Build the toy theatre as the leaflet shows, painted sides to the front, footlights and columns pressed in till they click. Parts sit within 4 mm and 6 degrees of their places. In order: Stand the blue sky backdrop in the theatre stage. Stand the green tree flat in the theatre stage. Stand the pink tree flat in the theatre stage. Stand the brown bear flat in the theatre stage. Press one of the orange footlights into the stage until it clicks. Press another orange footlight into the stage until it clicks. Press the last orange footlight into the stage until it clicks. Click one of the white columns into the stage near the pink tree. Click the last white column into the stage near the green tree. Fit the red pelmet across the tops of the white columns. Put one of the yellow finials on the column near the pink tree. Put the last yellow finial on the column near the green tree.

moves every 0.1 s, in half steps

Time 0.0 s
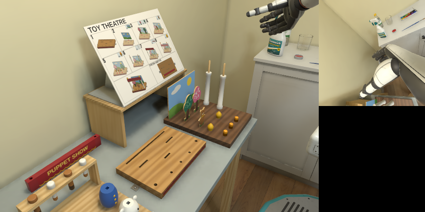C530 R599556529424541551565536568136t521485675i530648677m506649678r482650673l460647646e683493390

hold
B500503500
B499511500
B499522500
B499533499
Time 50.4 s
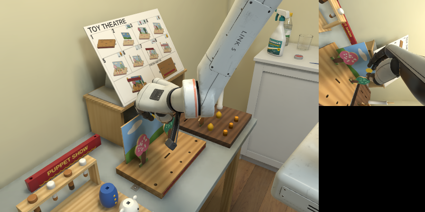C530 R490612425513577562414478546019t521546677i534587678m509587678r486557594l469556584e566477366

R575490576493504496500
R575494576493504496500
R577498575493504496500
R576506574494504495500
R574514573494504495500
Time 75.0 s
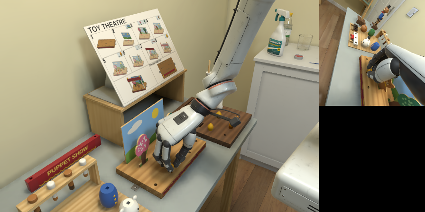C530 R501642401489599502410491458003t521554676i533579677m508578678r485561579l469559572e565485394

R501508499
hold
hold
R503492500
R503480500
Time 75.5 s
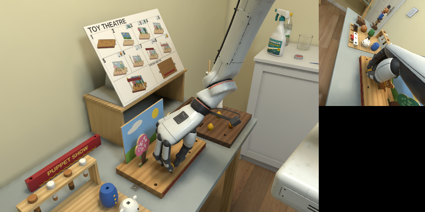C530 R501641401489599502410491458003t521554676i533579677m508578678r485561579l469559572e566485393

R500482500t501511497i499494498m500495498
Rt501509497i499495498m500496498
hold
R503500500
R503500500
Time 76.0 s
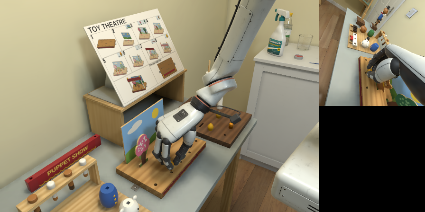C530 R501640401489599502410491458004t521553676i533579677m508578678r485561579l469559572e567483392

hold
hold
R503502500
R503504500
R503508500
R503510500
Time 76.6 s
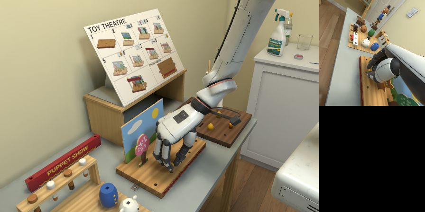C530 R502641401489599502410491458004t521553676i533579677m508578678r485561579l469559572e566484393

R503512500
R503510500
R503506500
R503504500t501511497i499494498m500495498
Rt501513496m500494497
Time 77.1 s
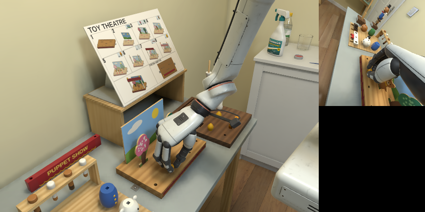C530 R502643401489599502410491458003t521553676i533579677m508578677r485561579l469559572e565486394

Rt502514495i498493497
hold
hold
R503508497t502516495i498491497m500492497
R503514497t502517495
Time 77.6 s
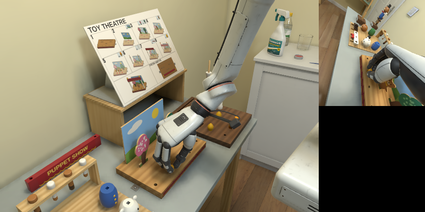C530 R501644401489599503410491458003t521554676i533579677m509578677r485561579l469559572e565486395

R503518497
R503520497m500492496
R503518497
Rt502518493i499493497m499492496
hold
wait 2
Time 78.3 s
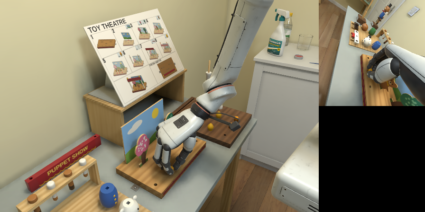C530 R501645401488599503410491458002t521554675i533579677m508578677r485561579l469559572e563487396

hold
R503502497
R503494497
R503492497
R501492499
hold
